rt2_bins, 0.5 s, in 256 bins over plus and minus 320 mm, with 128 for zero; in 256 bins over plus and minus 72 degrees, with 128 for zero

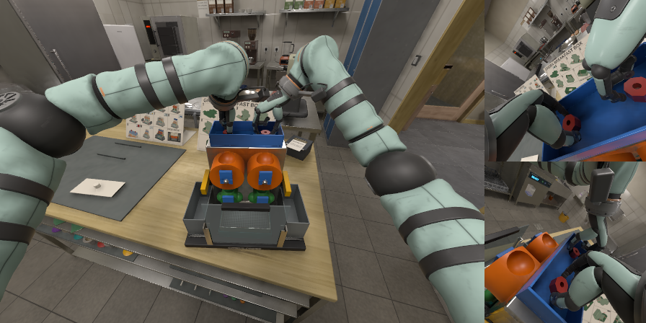R 574 -49 325, 0 0 -100, 2 100 0, 18, tips 13 18 104, 13 61 105, 5 37 62. L 575 60 324, -1 0 -100, -95 -31 1, 18, tips 13 -18 105, 12 -61 106, 6 -36 62. Base. Camera 156 2 552, 78 3 -63, 3 -100 -1

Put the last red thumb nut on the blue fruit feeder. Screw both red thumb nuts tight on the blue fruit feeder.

0 128 128 128 128 128 147 196 128 128 128 128 128 128 128 128 128 128 128 128 128 127 148 197 128 128 128 128 128 128 128 128 128 128 128 128
